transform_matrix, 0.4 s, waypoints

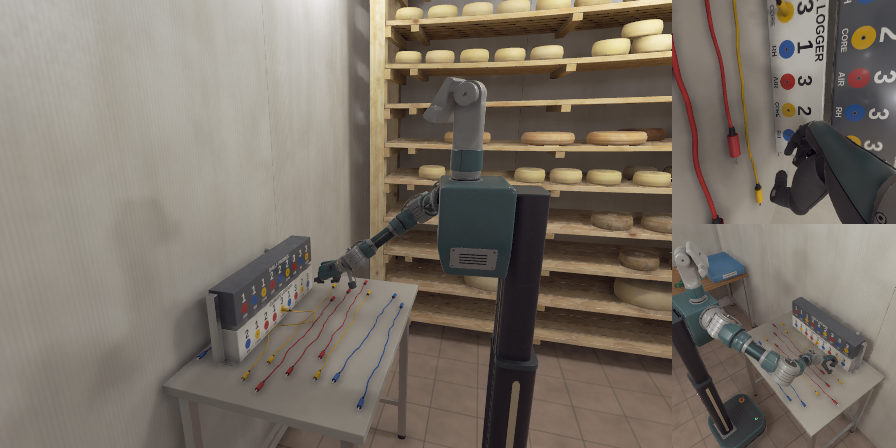R 548 -468 54, 22 -66 -72, 95 31 0, 13, tips 17 27 106, 18 67 108, 6 44 74, -10 40 66, -21 39 59. Base. Camera 121 1009 733, 24 -93 -27, -97 -25 -2
matrix: -0.225 0.950 0.218 0.548 0.683 0.313 -0.660 -0.468 -0.695 0.001 -0.719 0.054; gripper: 0.013; thumb: 0.017 0.027 0.106; index: 0.018 0.067 0.108; middle: 0.006 0.044 0.074; ring: -0.010 0.040 0.066; little: -0.021 0.039 0.059
base: 0.000 0.000 0.000

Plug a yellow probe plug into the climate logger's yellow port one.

matrix: -0.007 1.000 0.008 0.540 0.718 0.011 -0.695 -0.525 -0.696 0.001 -0.718 0.031; ring: -0.010 0.041 0.065
